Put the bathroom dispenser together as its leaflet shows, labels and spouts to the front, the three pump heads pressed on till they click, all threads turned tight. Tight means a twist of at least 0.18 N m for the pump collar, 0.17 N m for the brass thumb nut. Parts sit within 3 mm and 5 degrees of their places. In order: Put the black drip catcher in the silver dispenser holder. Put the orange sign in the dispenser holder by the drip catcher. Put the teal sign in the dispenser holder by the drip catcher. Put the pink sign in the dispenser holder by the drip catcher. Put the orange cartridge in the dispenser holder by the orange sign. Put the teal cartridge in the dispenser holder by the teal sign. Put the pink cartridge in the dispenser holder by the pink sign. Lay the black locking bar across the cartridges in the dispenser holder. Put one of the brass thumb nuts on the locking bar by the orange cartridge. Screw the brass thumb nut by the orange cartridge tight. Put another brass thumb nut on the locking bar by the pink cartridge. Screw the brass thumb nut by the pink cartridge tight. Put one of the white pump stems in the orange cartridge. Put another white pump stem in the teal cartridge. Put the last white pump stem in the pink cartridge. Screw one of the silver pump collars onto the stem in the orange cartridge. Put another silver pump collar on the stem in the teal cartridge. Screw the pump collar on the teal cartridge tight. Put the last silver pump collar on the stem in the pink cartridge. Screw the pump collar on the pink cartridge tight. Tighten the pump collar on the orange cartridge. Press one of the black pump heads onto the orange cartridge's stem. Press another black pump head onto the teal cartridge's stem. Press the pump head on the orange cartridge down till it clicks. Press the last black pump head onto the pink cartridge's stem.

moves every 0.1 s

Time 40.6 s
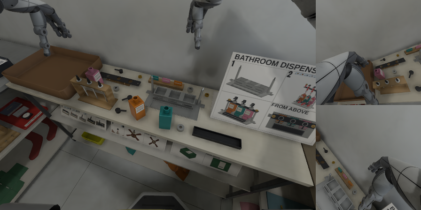C551 R530556374500600500501500600104t509490633i525612635m507613635r489613631e608534321 L416556363500600500499500400104t509510633i525388635m507387635r489387631e358551287 E501551

R501499499 L501499499
R501497499 L501496499
R501491499e499493501 L501490499e501493502
R501482498e500484501 L501482498e501484501
R501475498e500477500 L501476498e501478502
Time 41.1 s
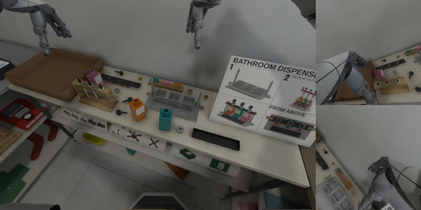C551 R530556374500600500501500600104t509490633i525612635m507613635r489613631e608534321 L416556363500600500499500400104t509510633i525388635m507387635r489387631e358551287 E501551

R501472498e498476501 L501472498e502477504
R501473499e498478501 L501473499e502478504
R501478499e499481501 L501477499e502480503
R501480499e500481501 L501479499e501480502
R501478499e500479500 L501477498e501479502
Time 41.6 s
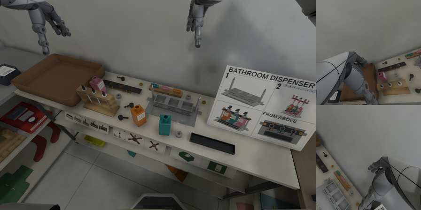C551 R530554374500600500501500600104t509490633i525612635m507613635r489613631e607535321 L416554363500600500499500400104t509510633i525388635m507387635r489387631e358552287 E501551

R501479498e499481500 L501479498e502482501
R501483498e499486501 L501484498e501486502
R501491499e500490501 L501491499e500490500
hold
hold
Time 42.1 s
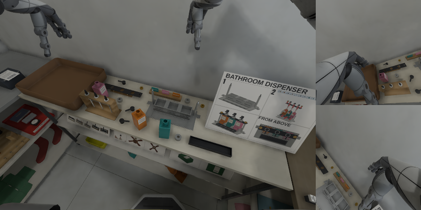C551 R530556374500600500501500600104t509490633i525612635m507613635r489613631e608534321 L416556363500600500499500400104t509510633i525388635m507387635r489387631e358551287 E501551

hold
hold
hold
B500505496
B499515485
B499529472
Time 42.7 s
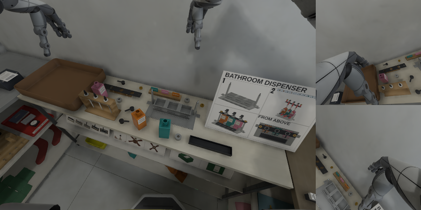C551 R530556374500600500501500600104t509490633i525612635m507613635r489613631e606534321 L416556363500600500499500400104t509510633i525388635m507387635r489387631e357551287 E501551

B499541461
B500550452
B500556447
B500558444
B499555446
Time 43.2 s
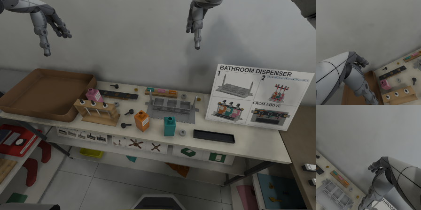C551 R530556374500600500501500600104t509490633i525612635m507613635r489613631e607534319 L416556363500600500499500400104t509510633i525388635m507387635r489387631e357551290 E501551

B499550452
B499541460
B500529471
B500515485
hold
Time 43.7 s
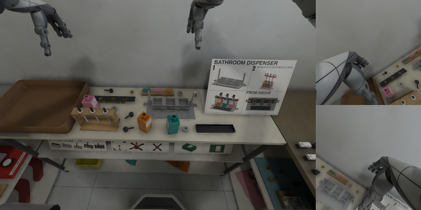C551 R531555374500600500501500600104t509490633i525612635m507613635r489613631e610534321 L417556363500600500499500400104t509510633i525388635m507387635r489387631e360551287 E501551

hold
hold
hold
hold
hold
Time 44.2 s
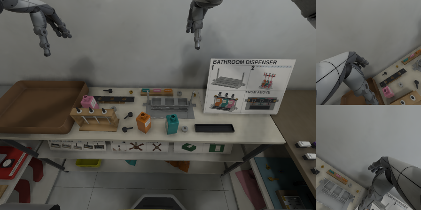C551 R530556374500600500501500600104t509490633i525612635m507613635r489613631e608534321 L416556363500600500499500400104t509510633i525388635m507387635r489387631e358551287 E501551

hold
hold
L502498498
hold
R500500498
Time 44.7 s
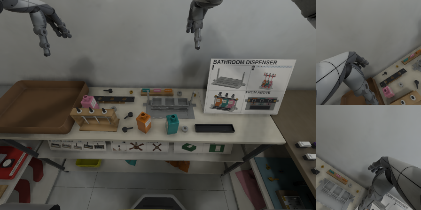C551 R530556374500600500501500600104t509490633i525612635m507613635r489613631e607534321 L416556363500600500499500400104t509510633i525388635m507387635r489387631e358551287 E501551

R498501497499500502500
R496504495497501505500e501504500 L501499499
R494507493495502508500e504502498
R492509490493503512500e506505497
R489511487491504515500e506507497
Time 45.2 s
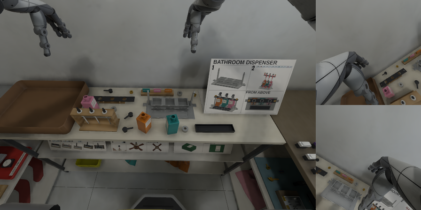C551 R527559371489599493503507600104t509490633i525612635m507613635r489613631e609535320 L416556363500600500499500400104t509510633i525388635m507387635r489387631e358551287 E501551

R486512484489505518500e507507496
R483511482486507521500e510506494
R482507479482510524500e512509493
R480502477479512527500e513510492
R480495475477513529500e514506490
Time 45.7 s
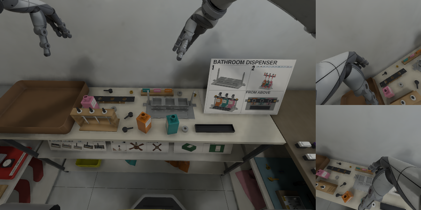C551 R515563360449581472510538592104t509490633i525612635m506613635r489613631e615538317 L416556363500600500499500400104t509510633i525388635m507387635r489387631e358551287 E501551

R480484473475514530500e518503487
R482473472474515531500e519500485
R484463472472516532500e519495483
R488454475469517532500e520492481
R494449483466519532500e521492479
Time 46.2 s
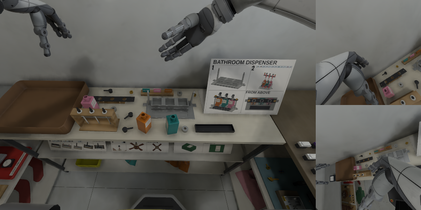C551 R503545346409523466498580559104t509490633i525612635m506613635r489613631e625536308 L416556363500600500499500400104t509510633i525388635m507387635r489387631e358551287 E501551

R501447493462522533500e521492477
R510448504459524533500e519492476
R520451516456527532500e521491473
R530457526455529532500e521492471
R541464533454531532500e520492469
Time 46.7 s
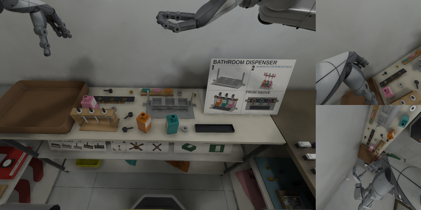C551 R508519351408464513464593504104t509490633i525612635m506613635r489613631e636529294 L416556363500600500499500400104t509510633i525388635m507387635r489387631e358551287 E501551

R551476536454532531500e519490466
R560490536454533530500e518490464
R567506533453534529500
R571523526453535528500
R573537516453536526500e512490463
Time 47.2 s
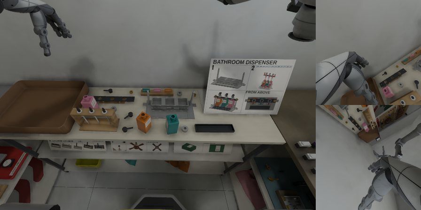C551 R544516375469480593411540479104t509490633i525612635m506613635r489613631e645523274 L416556363500600500499500400104t509510633i525388635m507387635r489387631e358551287 E501551

R573546504454536525500
R570551492456535524500
R564548484459534523500
R556541478463532523500
R547533474467529523500
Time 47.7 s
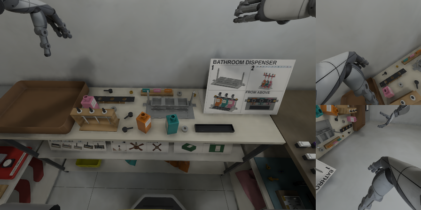C551 R582543372520553582404496527104t509490633i525612635m506613635r489613631e649518255 L416556363500600500499500400104t509510633i525388635m507387635r489387631e358551287 E501551

R539526471470527522500
R532521469473525520500
R524519467475522518500
R518516467477519517500
R512512468479517516500
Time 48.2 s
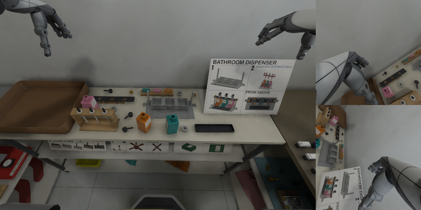C551 R598558354519591536428488569104t509490633i525612635m506613635r489613631e650515242 L416556363500600500499500400104t509510633i525388635m507387635r489387631e358551287 E501551

R508509470481515513500
R505507472483513511500
R502505476486511510500
R501503480489509508500
R500502484491506506500
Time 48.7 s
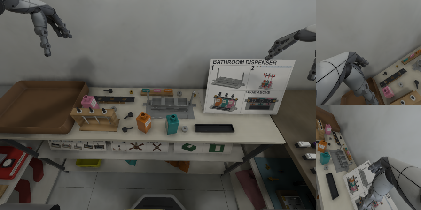C551 R600562340504600506448497585104t509490633i525612635m506613635r489613631e649515235 L416556363500600500499500400104t509510633i525388635m507387635r489387631e358551287 E501551

R500501488494504504500
R500499493497502502500
R500499497498501501500
hold
R499499499
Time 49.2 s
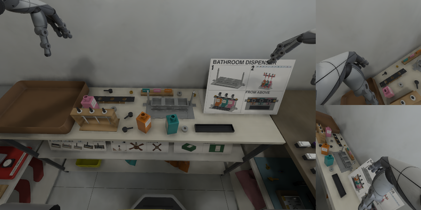C551 R600563336500600500452500588104t509490633i525612635m506613635r489613631e649515234 L416556363500600500499500400104t509510633i525388635m507387635r489387631e358551287 E501551

hold
hold
hold
R500499498
hold
R499499498
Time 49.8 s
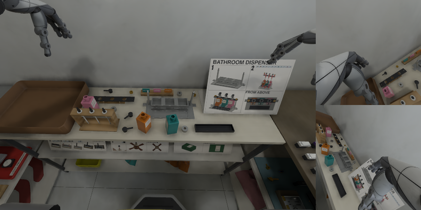C551 R600563336500600500452500587104t509490633i525612635m506613635r489613631e649515234 L416556363500600500499500400104t509510633i525388635m507387635r489387631e358551287 E501551

hold
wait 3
Rr500491501
Rr499460495
Ri501500500r500434467
Rr500446446
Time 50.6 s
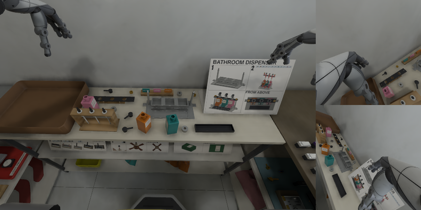C551 R600562336500600500452500587104t509490633i525612635m506613635r487568623e649515234 L416556363500600500499500400104t509510633i525388635m507387635r489387631e358551287 E501551

Rr502475453
Rr501497474
hold
Rr500500496
R499502499t501505501i500496501m500496500r500500498 L496499500500504500500
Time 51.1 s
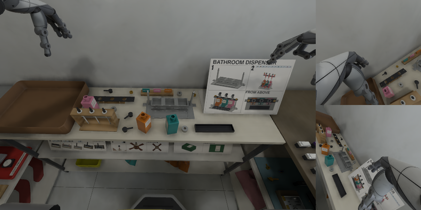C551 R600562336500600500452500587104t509490633i526612635m506613635r489544573e649515234 L416556363500600500499500400104t509510633i525388635m507387635r489387631e358551287 E501551

R497509499500501500500t501509501i500492501m500493500 L489499501500511500500
R494518499t502511500i500490500m500490500 L480499502500518500500
R491524499500501499500t502510500i500490499m500490500 L473498504500525500500
R490528499500502499500t502509500i500491499m500490500 L469497505500529500500
R490530500t502509500i500491500m500490500 L468497505501531499500
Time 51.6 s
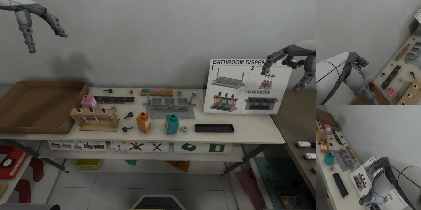C551 R597573336501600499454501589077t511505634i526597635m506599635r489543571e650515237 L405555366500600499463499407104t509510633i525388635m506387635r489387631e354552281 E501551

R491530500500501500500t502510500i500490500m500489500 L469497505501531499500
R491530499t502511500i500489500m500489500 L469497506500531500500
R491530499t502510500i500489500m500489500 L472498505500528501500
R491530500500501500500t502509500i500490500m500489500 L476500504500524501500
R491530499t501509500i500490500m500489500 L481503503500520501500
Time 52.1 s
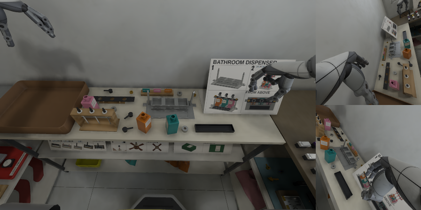C551 R592589337501600498455502589044t514520634i526580635m506581635r489543571e651518243 L390555369501600500420500440104t509510633i525388635m506387635r489387631e356552284 E501551

R491530499500502500500t501509500i500489500m500490500 L487506501500514501500
R491530499499502500500t501509500i500490500m500490500 L493505500500508500500
R491529499499503500500t501508500i500496500m500495500 L497502499
R491529500499503499500t500503500i500497500m500496500
R491530500499504499500t500503500
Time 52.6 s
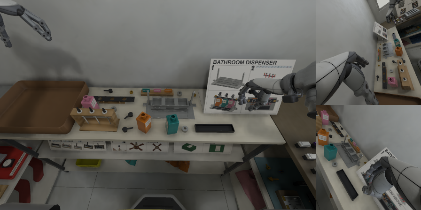C551 R587604337501600496459504591021t516532634i526569635m506569635r489543571e652525252 L386557369501600500412501452104t509510633i525388635m506387635r489387631e358553287 E501551

R491530500499504499500t500504499i499496499m500496499r500500499
R491530500499504500500t500500501i500499500m500499500r501500500e499518522
R491530500499505500500t500502500i500499500m500499500r501500500
R491529500499506499500t500499500i500501500m500501500r500500501
R491529499498506499500i500501500
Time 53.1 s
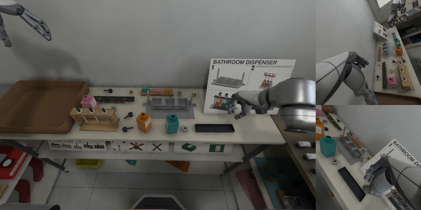C551 R582622337502600493468507594015t516535634i525566635m506566635r490543571e652536263 L386557369500600500413500452104t509510633i525388635m506387635r489387631e358553287 E501551

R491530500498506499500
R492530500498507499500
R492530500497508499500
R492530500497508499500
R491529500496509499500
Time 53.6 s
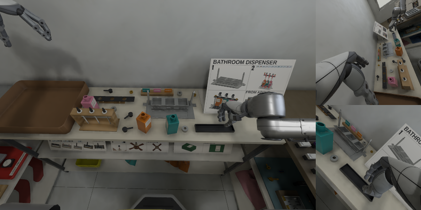C551 R577639337503599487481513597017t516534634i525567635m506567635r489543572e649550273 L386557369500600500413500452104t509510633i525388635m506387635r489387631e358553287 E501551

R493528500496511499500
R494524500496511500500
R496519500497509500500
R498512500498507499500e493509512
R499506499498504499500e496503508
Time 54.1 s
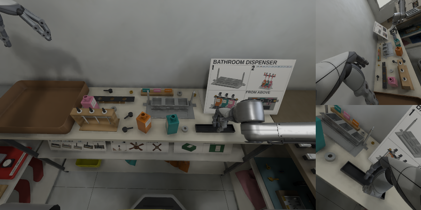C551 R574650338500598481497519598017t516534634i525567635m506567635r489543572e645560280 L386557369500600500413500452104t509510633i525388635m506387635r489387631e358553287 E501551

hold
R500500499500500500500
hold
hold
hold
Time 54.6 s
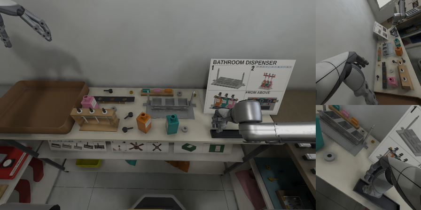C551 R574652338501598479500521598017t516534634i525567635m506567635r489543572e645561281 L386557369501600500413500452104t509510633i525388635m506387635r489387631e358553287 E501551

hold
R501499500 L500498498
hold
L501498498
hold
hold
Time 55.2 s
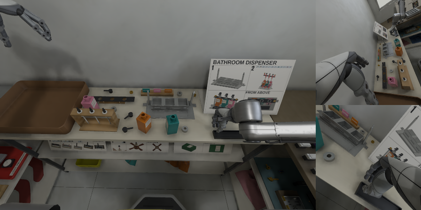C551 R574652338501598479500521598017t516534634i525567635m506567635r489543572e645561281 L386557369501600500413500452104t509510633i525388635m506387635r489387631e358553287 E501551

R505488497
R513479494
R527485487
R540498481
R542506480
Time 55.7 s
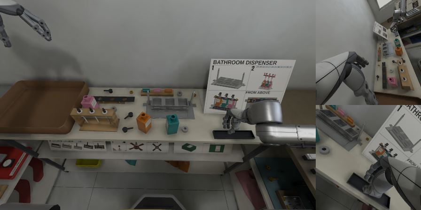C551 R587647332501598480500520598017t516534634i525567635m506567635r489543572e650553271 L386557369501600500413500452104t509510633i525388635m506387635r489387631e358553287 E501551

R537509484
R525511489
R514511494
R505506497
hold
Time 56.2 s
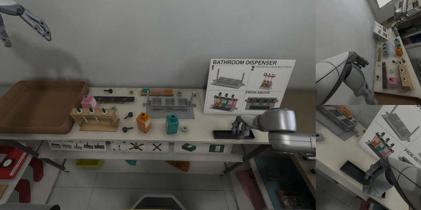C551 R596652329500598479499521598017t516534634i525567635m506567635r489543572e652550263 L386557369501600500413500452104t509510633i525388635m506387635r489387631e358553287 E501551

hold
R501500499
R501502499 L500499498
R500504499
R500505500
R500505499e499502504
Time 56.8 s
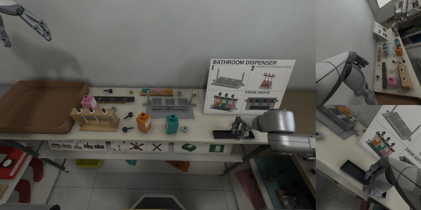C551 R596653329501598479499521598017t516534634i525567635m506567635r489543572e652551263 L386557369500600500413500452104t509510633i525388635m506387635r489387631e358553287 E501551

R500505499e499502504
R500505499e499505503
R500505499e499505503
R500504499
R500504499
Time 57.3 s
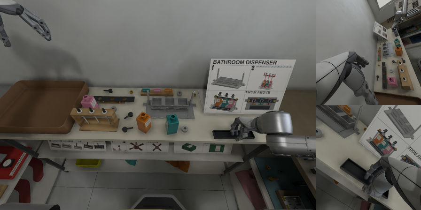C551 R596656329501598479499521598017t516534634i525567635m506567635r489543572e652552264 L386557369500600500413500452104t509510633i525388635m506387635r489387631e358553287 E501551

R500505499
R500505499
R500505499
R501505499
R500499499m501503501
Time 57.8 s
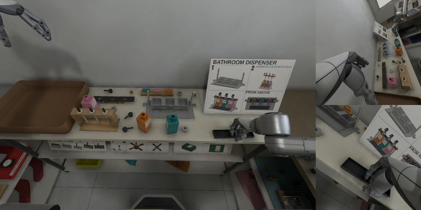C551 R596658329501598480499520598015t516534634i525566635m506564634r489543572e652554265 L386557369501600500413500452104t509510633i525388635m506387635r489387631e358553287 E501551

hold
Rm501503501
R501500498m500501500
hold
hold
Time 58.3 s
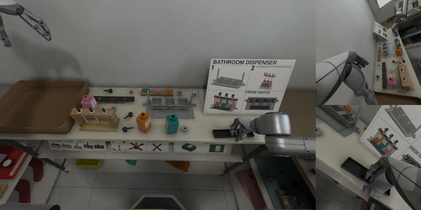C551 R596657329501598480500520598017t516534634i525567635m507568635r489543572e652554264 L386557369500600500413500452104t509510633i525388635m506387635r489387631e358553287 E501551

R500501498m500499500
hold
R500502498i501501501
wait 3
Rt500501500i500500501m500499500
Rt501504500i500496500m500496500
Ri500495500m500495500
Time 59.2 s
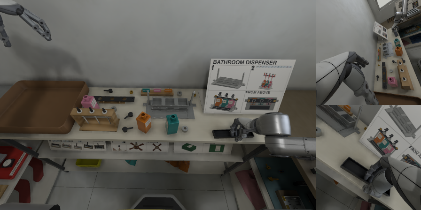C551 R596657329501598480500520598015t516534634i526565635m507566635r489543572e652554264 L386557369501600500413500452104t509510633i525388635m506387635r489387631e358553287 E501551

Rt501504500i500495500m500495500
Rt500503500i500496500m500495500
Rt500503500i500496500m500495500
Rt500503500i500502500m500495500
Rt500499500i500501500m499500500
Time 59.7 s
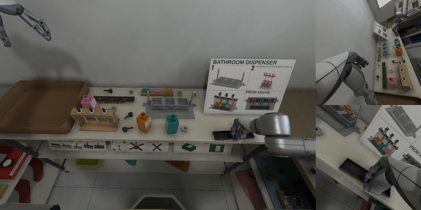C551 R596658329500598479500521598002t517539634i525557635m507558635r489543572e652554264 L386557369501600500413500452104t509510633i525388635m506387635r489387631e358553287 E501551

R500500499500500501500t500506498i499498499m499498498r500500499
Rt501512496i499494498m499495497r500500497
Rt501516494i499493497m500493496
Rt501515495i499494498r500500497
Rt501515495m500494497r500500497
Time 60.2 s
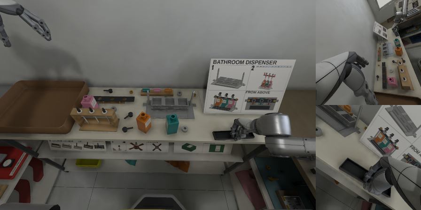C551 R596658328500598479499521598000t517541633i525556634m507557634r489544569e652554264 L386557369500600500413500452104t509510633i525388635m506387635r489387631e358553287 E501551

Rt501514495r500500497
Rt501514495r500500497
R500498499t501514495r500500497
R500492499t501514495r500501497
R499485500t501514495r500501497
